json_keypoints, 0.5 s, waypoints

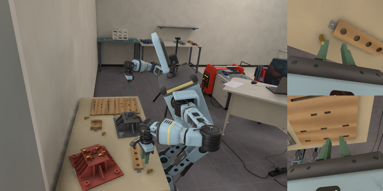R 440 -352 1011, 1 1 -100, 26 -97 -1, 22. L 283 466 911, 0 0 -100, 39 -92 0, 34. Base. Camera 320 1347 1677, -1 -92 -40, -100 -1 5
{"right": {"points": [438.8, -353.2, 1131.4, 434.1, -331.3, 1011.6, 445.1, -371.8, 1011.1]}, "left": {"points": [282.7, 465.4, 1031.4, 293.3, 440.9, 911.3, 272.1, 490.5, 911.4]}, "base": [0.0, 0.0, 0.000]}

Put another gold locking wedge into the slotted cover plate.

{"right": {"points": [439.1, -353.0, 1131.2, 434.4, -331.1, 1011.5, 445.3, -371.6, 1011.0]}, "left": {"points": [263.8, 506.6, 1023.6, 282.4, 486.8, 903.6, 245.8, 526.3, 903.5]}, "base": [0.1, -0.1, 0.000]}
